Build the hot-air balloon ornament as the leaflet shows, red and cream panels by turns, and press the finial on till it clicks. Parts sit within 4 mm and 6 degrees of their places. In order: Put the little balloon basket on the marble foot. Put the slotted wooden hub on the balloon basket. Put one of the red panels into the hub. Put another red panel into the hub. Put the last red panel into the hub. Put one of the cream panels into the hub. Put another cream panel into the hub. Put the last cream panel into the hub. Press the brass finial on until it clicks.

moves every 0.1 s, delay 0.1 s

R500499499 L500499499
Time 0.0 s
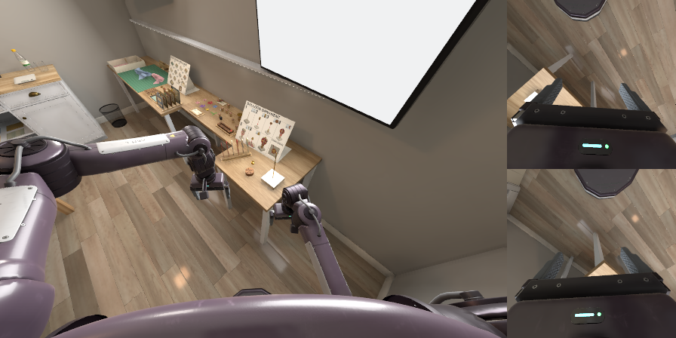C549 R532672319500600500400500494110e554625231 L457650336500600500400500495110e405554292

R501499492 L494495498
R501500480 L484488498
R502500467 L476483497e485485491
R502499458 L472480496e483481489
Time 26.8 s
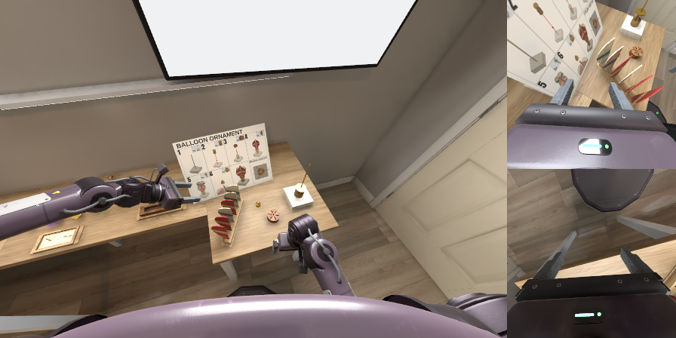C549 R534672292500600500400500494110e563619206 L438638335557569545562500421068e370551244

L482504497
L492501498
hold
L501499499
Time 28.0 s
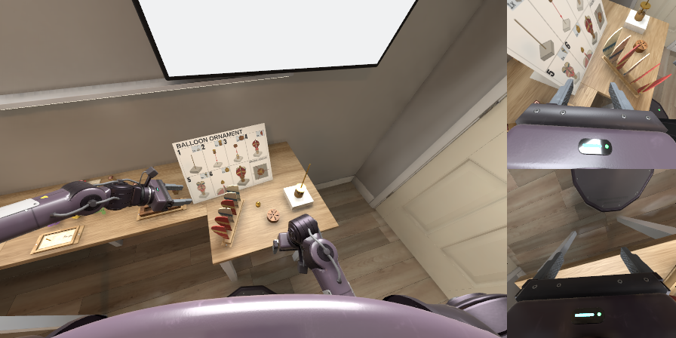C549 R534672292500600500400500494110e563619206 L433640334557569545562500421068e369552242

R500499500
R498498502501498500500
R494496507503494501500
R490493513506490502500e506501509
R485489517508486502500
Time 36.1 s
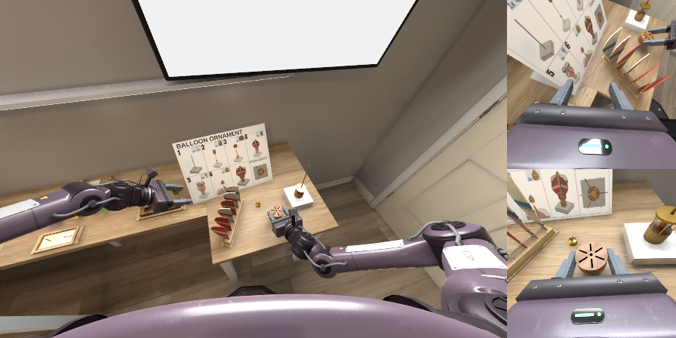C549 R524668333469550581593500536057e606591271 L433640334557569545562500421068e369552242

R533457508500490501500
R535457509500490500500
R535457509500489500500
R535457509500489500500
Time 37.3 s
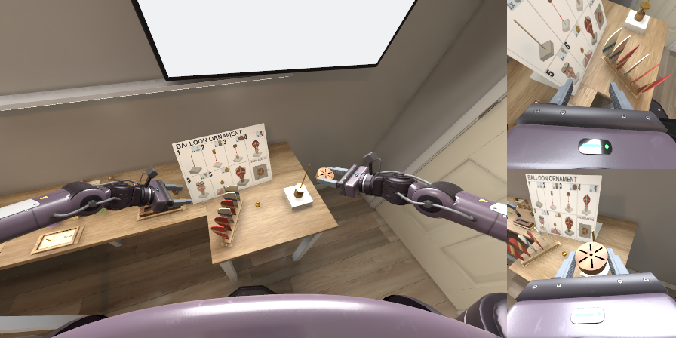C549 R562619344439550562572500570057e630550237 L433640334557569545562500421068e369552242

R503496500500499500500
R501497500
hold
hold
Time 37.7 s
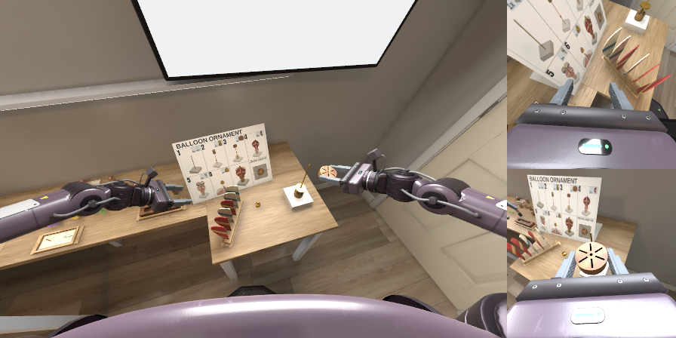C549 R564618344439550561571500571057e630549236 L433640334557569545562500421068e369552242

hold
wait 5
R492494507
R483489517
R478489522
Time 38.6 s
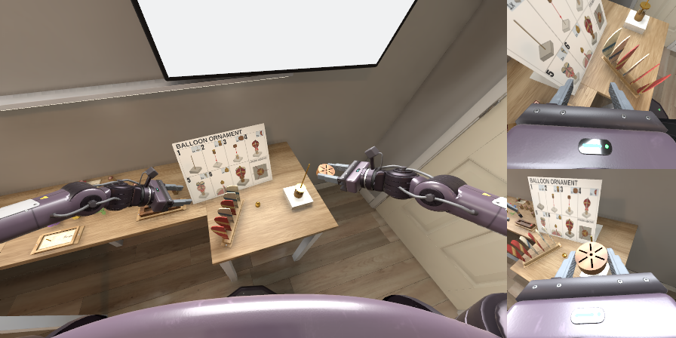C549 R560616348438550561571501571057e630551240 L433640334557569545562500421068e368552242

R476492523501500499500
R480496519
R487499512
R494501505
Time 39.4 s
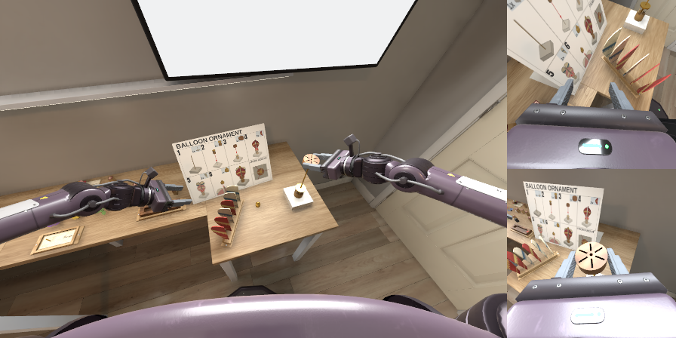C549 R551616357439550561571499571057e628554251 L433640334557569545562500421068e369552242

R500504499
R499503499
R500504499
hold
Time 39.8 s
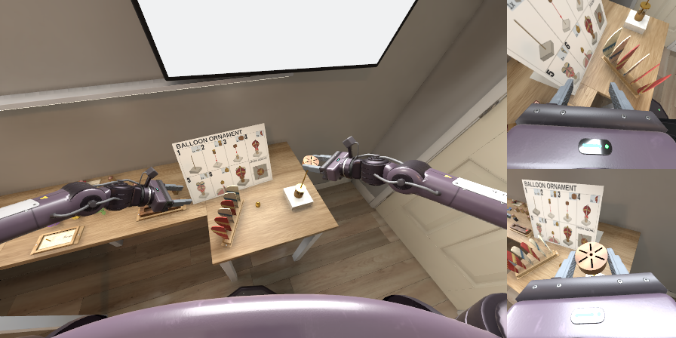C549 R551618357439550561571499571057e628555252 L433640334557569545562500421068e369552242

R500500498
hold
hold
R500513499
R500528499e496505514
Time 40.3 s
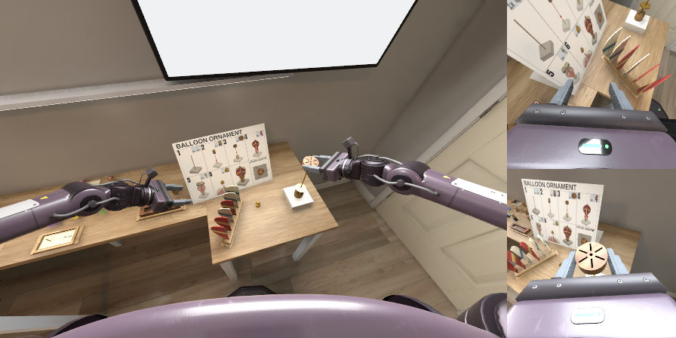C549 R551619357439550562571499571057e627555252 L433640334557569545562500421068e369552242

R500541499
R500547499
R501551498
R501548499
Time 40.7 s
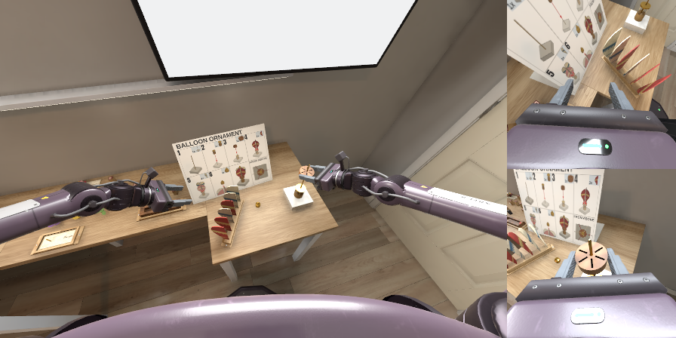C549 R551635357439550561570500571057e625559258 L433640334557569545562500421068e369552242

R500539499500500500500
R500528498
R501520498
R501514499500500500523
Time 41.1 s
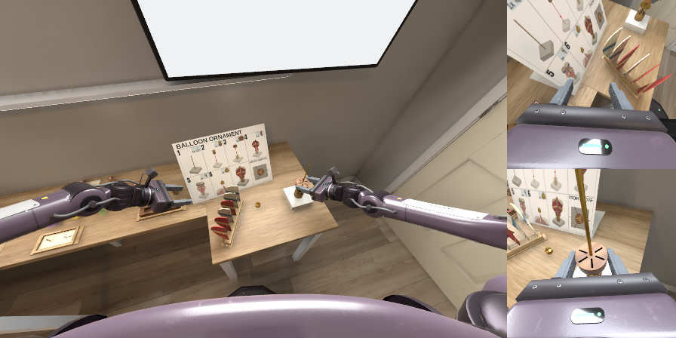C549 R551653356438550561570500571057e621567264 L433640334557569545562500421068e369552242

R500507499
hold
hold
hold
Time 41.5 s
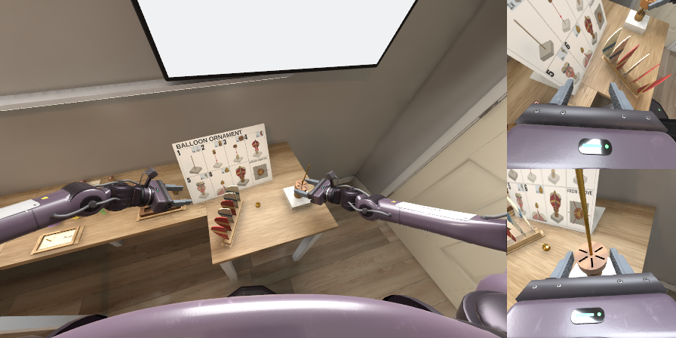C549 R551657357438550561570500571076e620569265 L433640334557569545562500421068e369552242

hold
hold
hold
R508492491
R516485481500500499460
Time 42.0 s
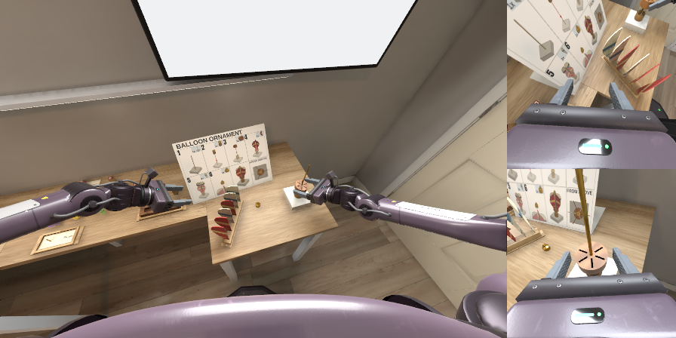C550 R552656355439550561570500571080e621568264 L433640334557569545562500421068e369552241

R514479471499499497460
R502477465497497494460
R477482467495495489500
R454489473494494484460
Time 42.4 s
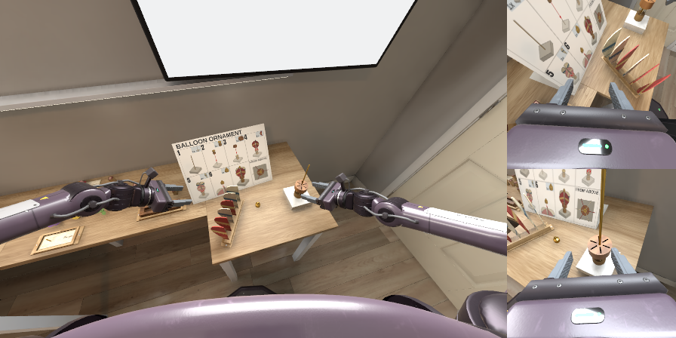C549 R554648344441556558569497573066e626561255 L433640334557569545562500421068e368552242

R443492477493493482461
R442493478492492483500e485503539
R443492480491492483500
R444491483491492483500
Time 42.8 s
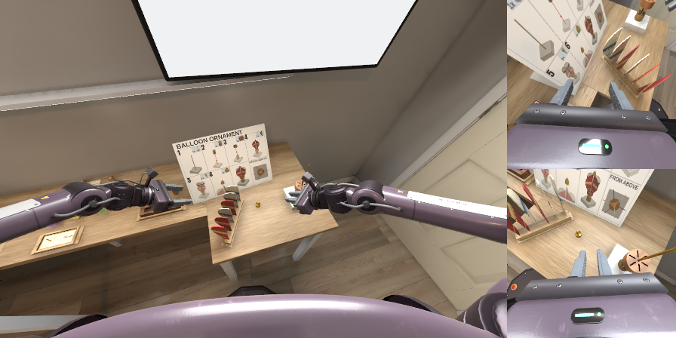C549 R527644333454578543556488582020e620561269 L433640334557569545562500421068e369552242

R444491487491492483500
R443491492491491483500
R442490497491491484500e421492564
R442490501490491485500e414487552
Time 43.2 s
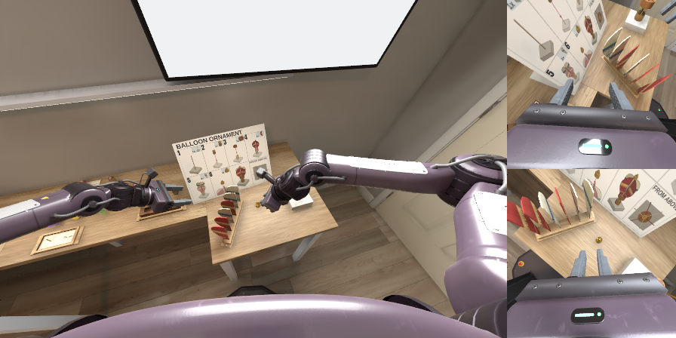C549 R502640329471592526542487590020e593560297 L433640334557569545562500421068e369552242

R443490503490491485500e410486538
R445491503490491485500e406479525
R452496501490491486500e409474511 Le500501503
R464501501491493487500e418478499 Le500498504
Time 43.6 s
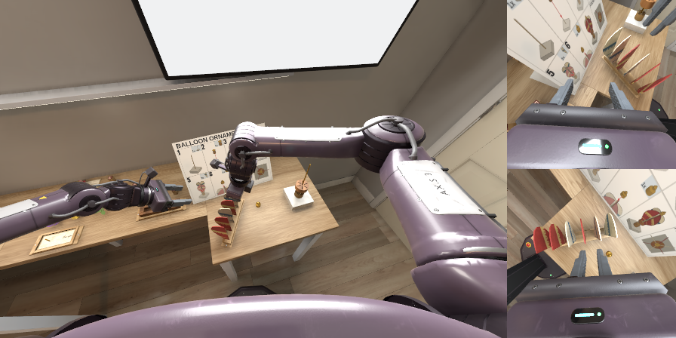C550 R479637331491599509527494596020e555550309 L433639333557569545562500421068e369551241

R480505500493495490500e440486493
R495509499495497493500e464497494
R501507499497498496500e479499496
R502505499499499498500e487499497
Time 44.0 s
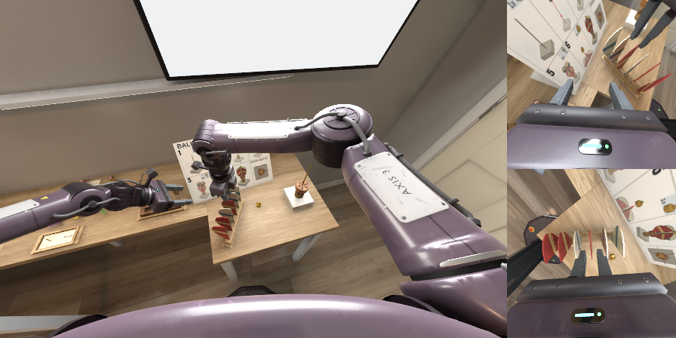C549 R473640331502600500522499598020e539548307 L434640333557569545562500421068e370552242

R501502499500500499500
hold
hold
hold
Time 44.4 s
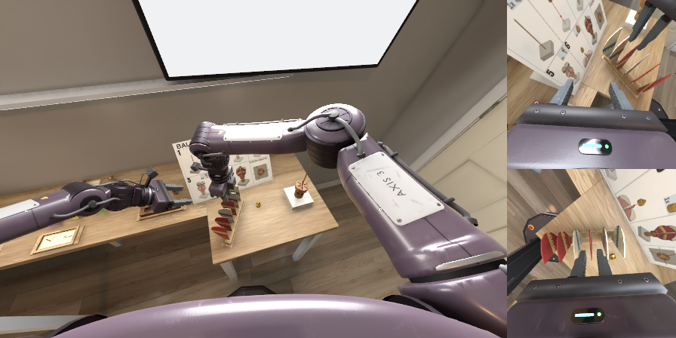C549 R473641331504600500521500598020e535547306 L433640333557569545562500421068e370552241

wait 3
R502500499
hold
R502499498
R502499498
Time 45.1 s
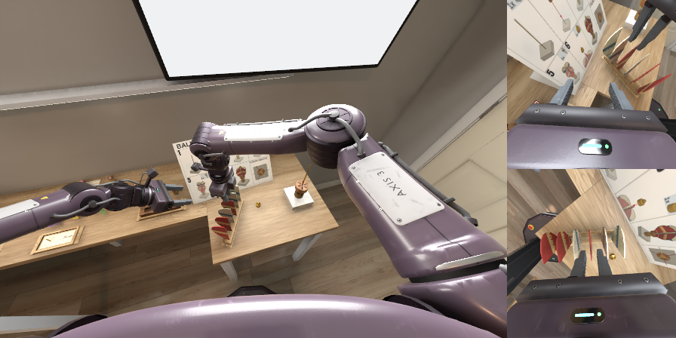C549 R473642331504600500521500598020e536547306 L433640333557569545562500421068e370552241

hold
hold
R502510498e495502499
R502520497
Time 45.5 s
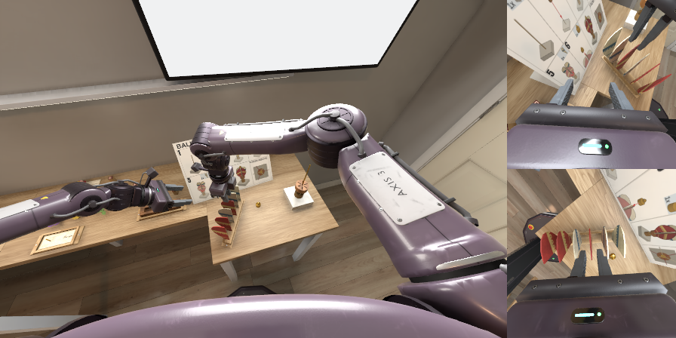C549 R473643331504600500521500598020e535547306 L433640333557569545562500421068e370552241

R502525497
R502526498
R502521498
R502514498
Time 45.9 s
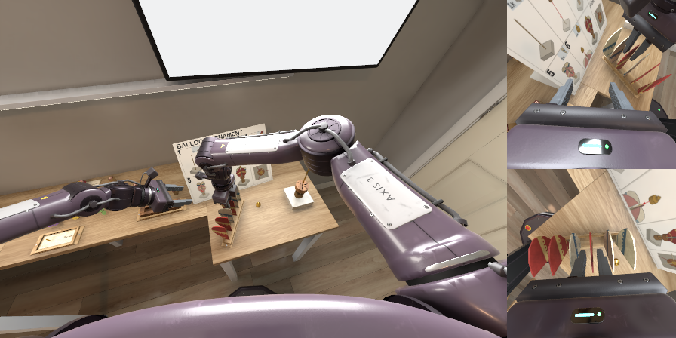C550 R474654330504600499521500598020e534553305 L433640333557569545562500421068e370552241

R502507499
hold
hold
R501499499500500500480
hold
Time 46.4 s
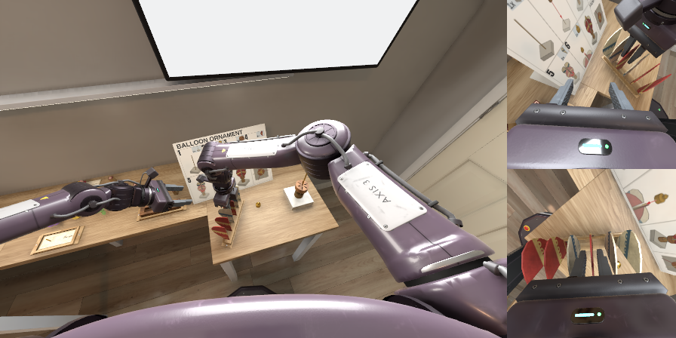C549 R474656330504600500521500598020e533554305 L433640333557569545562500421068e370552242

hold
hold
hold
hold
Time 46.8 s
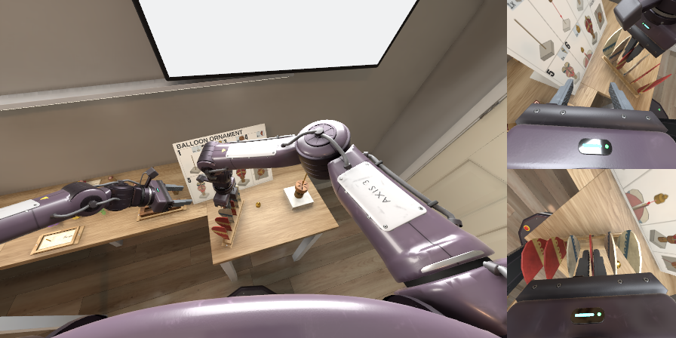C549 R474656330504600499521500598002e533554305 L433640333557569545562500421068e370552241

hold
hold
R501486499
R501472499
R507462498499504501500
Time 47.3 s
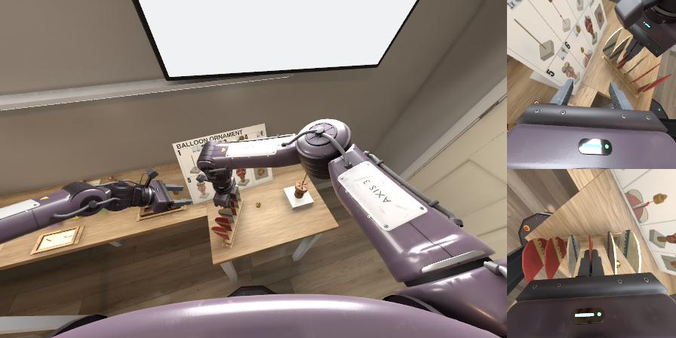C550 R474652330504600500521499598002e535551306 L433640333557569545562500421068e370552241

R516459497499511500500e519471504
R531463497500522500500e529465503
R545471496500531500500e544473503
R552474495500535501500e550477500
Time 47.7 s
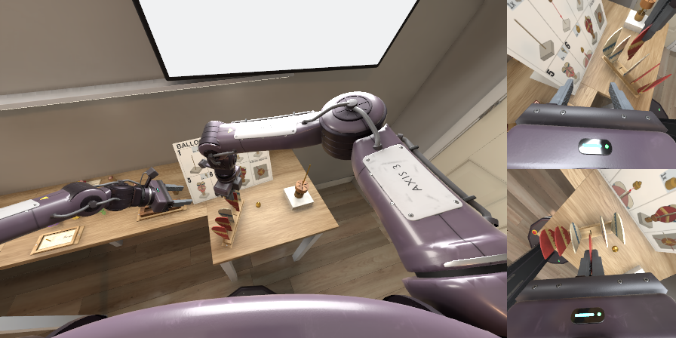C549 R483636330503600499544499590002e550538308 L434640333557569545562500421068e370552241

R552474495500537500500e551478495
R552474495499537500500e546480491
R550474495499536500500e546481487
R550475496500537500500e545479482
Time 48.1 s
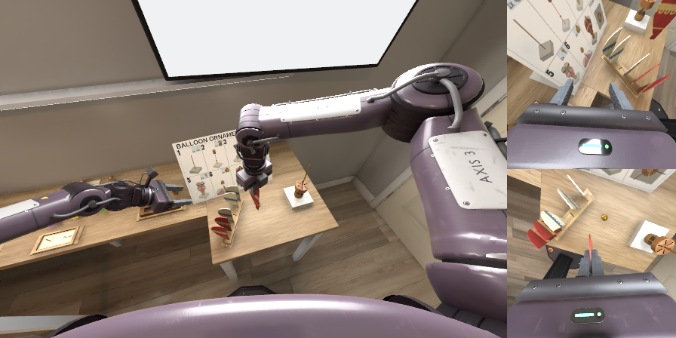C550 R503626328501600498581500558002e567530305 L433640333557569545562500421068e369552241

R551477498500537500500e542482479
R551481503500536500500e536486479
R549487510500536499500e531493482
R547494520500537499500e525503487
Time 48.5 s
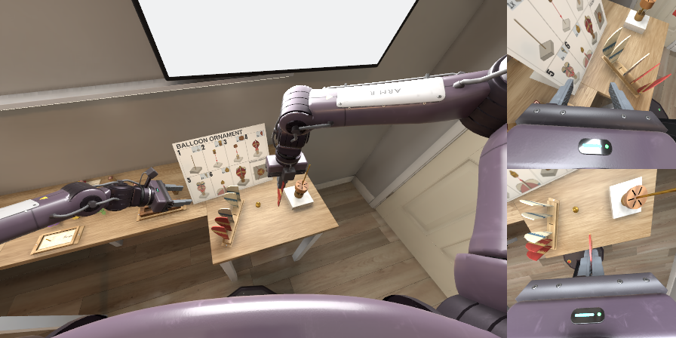C549 R527616329499600498600501499002e590522294 L433640334557569545562500421068e369552242

R546500527500537500500e519508491
R546504531500536500500
R545506533501536499500
R545507533501536499500
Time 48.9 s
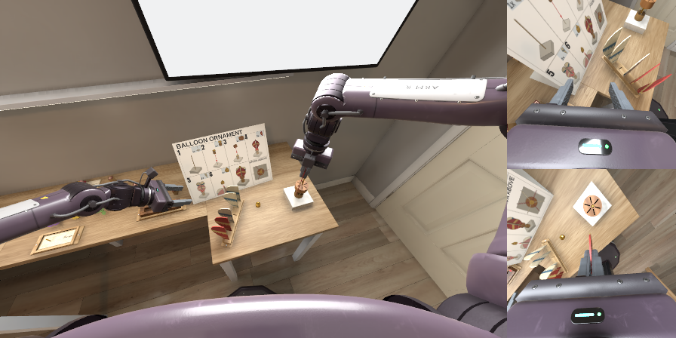C549 R547616342499600498584500445002e598526291 L433640334557569545562500421068e369552241

R545506534501536499500
R542506532501534499500
R534507528501531499500
R510512516500521500500
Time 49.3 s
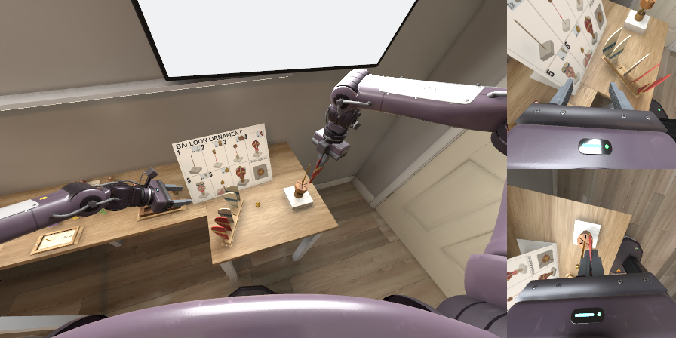C549 R564619355499600499549500413002e598530292 L433640333557569545562500421068e369552241

R487516503500511500500
R481513497
R486507496e493502505
R492503497e494500504
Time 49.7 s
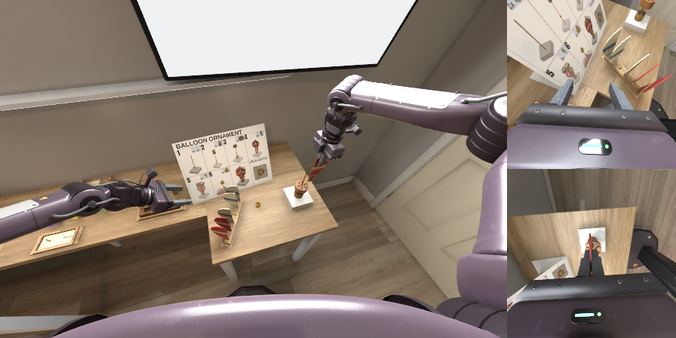C550 R562625359499600499529500404002e595534295 L433640333557569545562500421068e369552241

R496501497e495500503
R498501498
hold
hold
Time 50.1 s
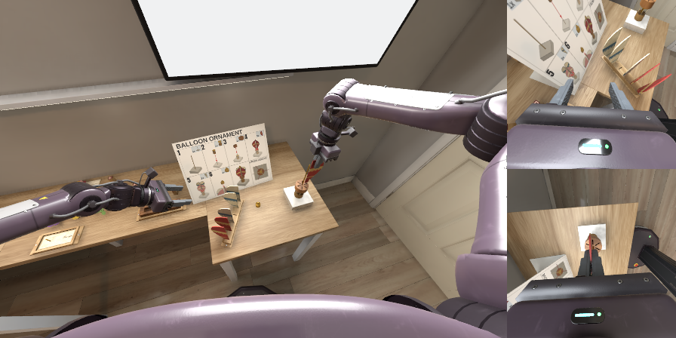C550 R560626358499600499529500404002e594534296 L433640333557569545562500421068e369552241

hold
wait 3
R500502497
R500504495501500500500
R500504496
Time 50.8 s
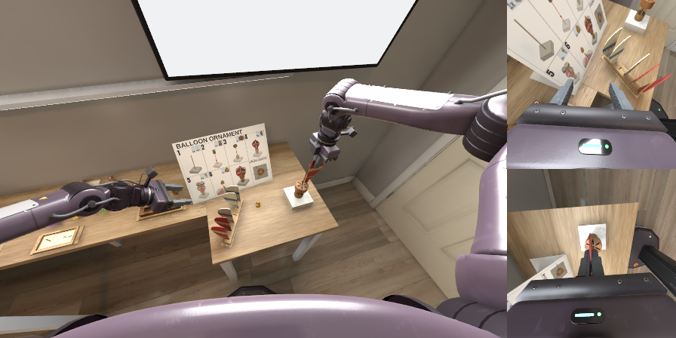C550 R560627358499600500530500404002e595534295 L433640333557569545562500421068e369552241

R501503498
R501503498
R501504498
R501504499
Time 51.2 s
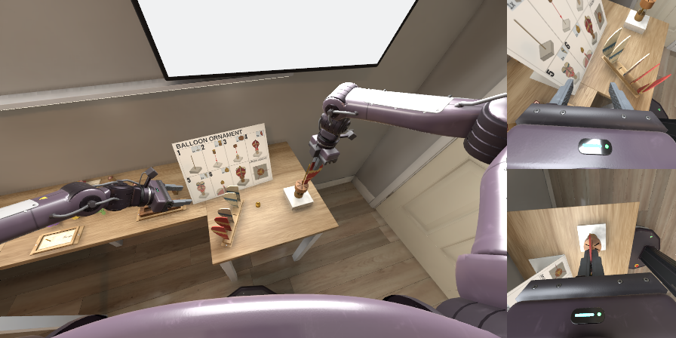C549 R560628357499600500530500404002e595535295 L433640333557569545562500421068e369552241

R501504499
hold
hold
hold
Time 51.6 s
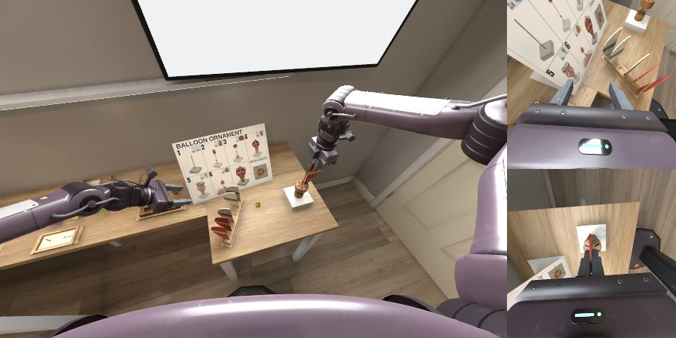C550 R560630357499600500529500404002e595535295 L433640333557569545562500421068e369552241

hold
hold
R500499499
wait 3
R500504499
R500508499
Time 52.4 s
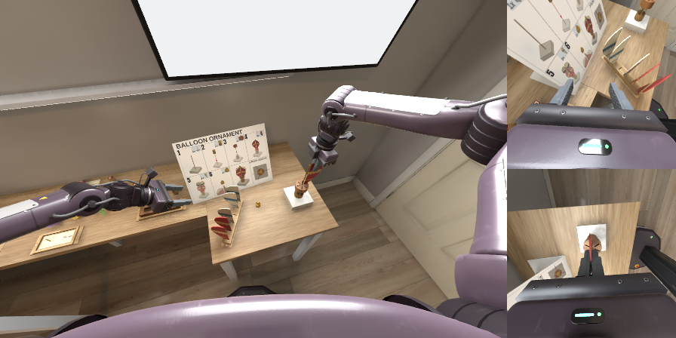C550 R560630357499600500529500404002e595535296 L433640333557569545562500421068e369552241

R501508499
R501506499500500500515
hold
hold
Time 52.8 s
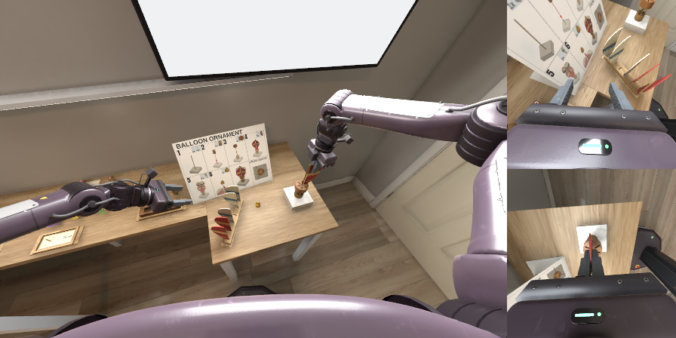C549 R560633358499600500530500404007e595537296 L433640333557569545562500421068e369552241

hold
hold
hold
R502486498
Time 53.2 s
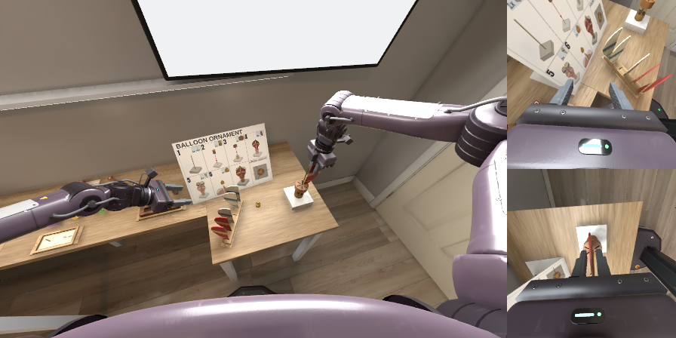C550 R560633357499600500530500404017e595537296 L433640333557569545562500421068e369552241

R502471498500500500503
R498459497500497500500
R492455494500491500500
R476469487500479500500e492480499
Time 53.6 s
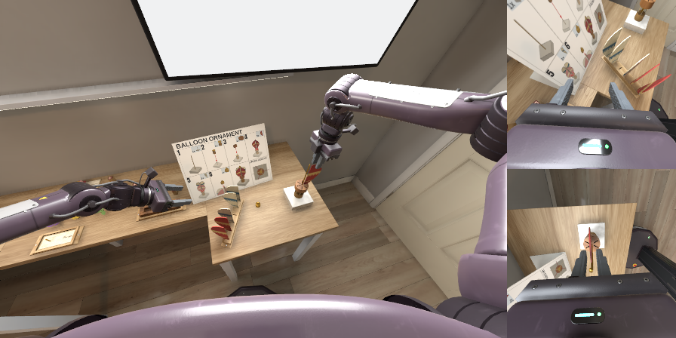C550 R559620357499600500533501406020e596532294 L433640333557569545562500421068e369552241

R460488479500468500500
R453499476499464500500
R451503476499463500500
R452504476499463500500
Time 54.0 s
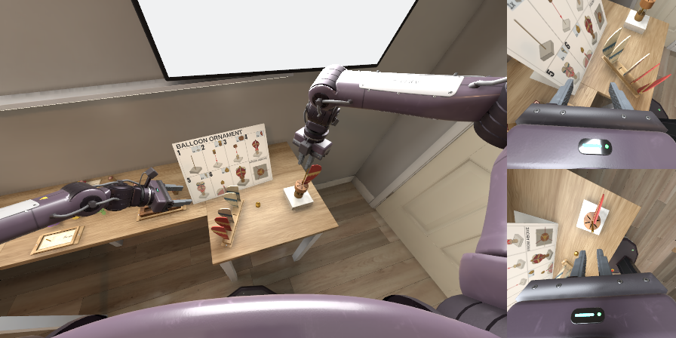C549 R542615348499600499573500431020e592526295 L433640333557569545562500421068e369552241

R454504476500463501500
R454505476500463501500e472494510
R455507476499463500500e467494511
R455510477499463500500e465498511
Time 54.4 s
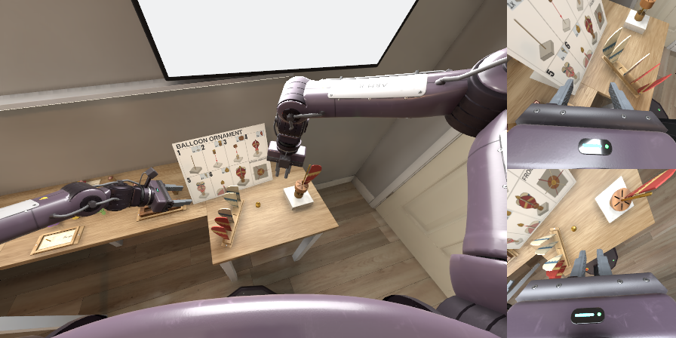C549 R518618337500600498599499489020e578523300 L433640333557569545562500421068e369552241

R455514478500463501500e464501510
R457518478500463501500e461503509
R458520478500464500500
R458521478500463500500
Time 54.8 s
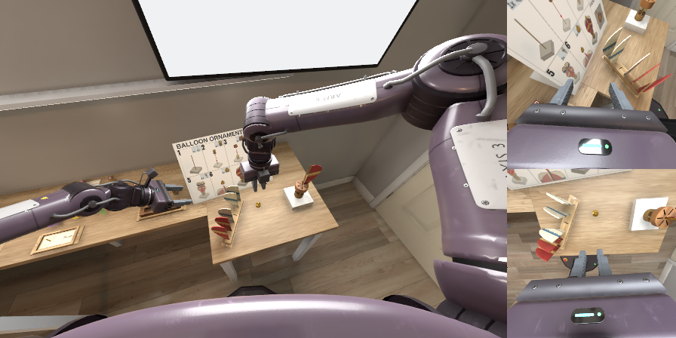C550 R499626327502600498589499545020e561524304 L433640333557569545562500421068e369552241

R458522478499463500500
R459522479499464500500
R460520480500465500500
R464518481500468501500
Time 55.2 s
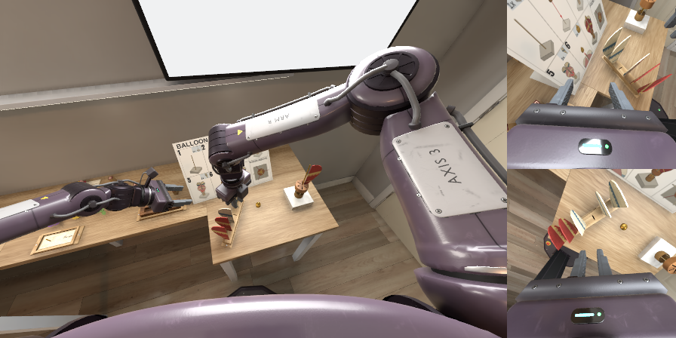C550 R480636318504600498552500586020e541528304 L433640333557569545562500421068e370552241

R471515484500473501500
R481509490501482500500
R489505494501490500500
R495503496500495501500e494508500
